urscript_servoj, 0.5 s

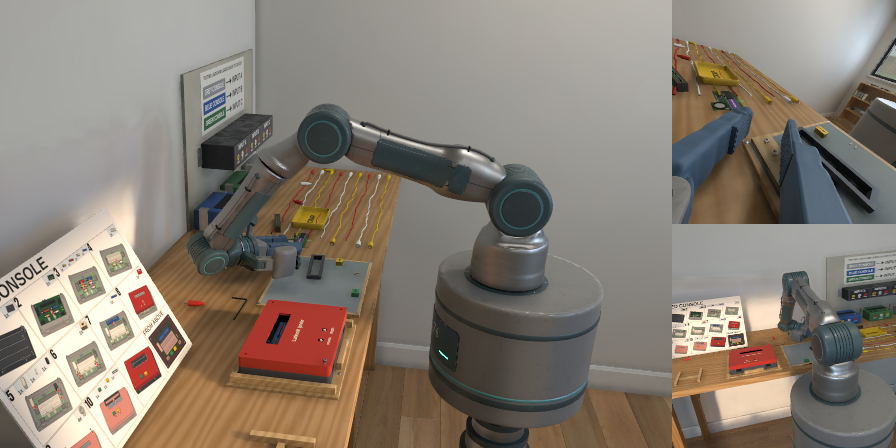R joints 18 68 76 -47 104 -27, 433 -312 33, -86 -47 -19, -48 87 2, 40. Torso joints 130. Base. Camera 680 1176 660, -21 -91 -35, -98 21 4
servoj([0.3072, 1.1882, 1.3247, -0.8206, 1.8151, -0.4750])
rq_move(141)
set_torso([0.130])
set_base([0.000, 0.000, 0.0000])

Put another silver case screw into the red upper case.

servoj([0.3083, 1.2068, 1.3098, -0.8216, 1.8120, -0.4728])
rq_move(221)
set_base([0.000, 0.000, 0.0001])
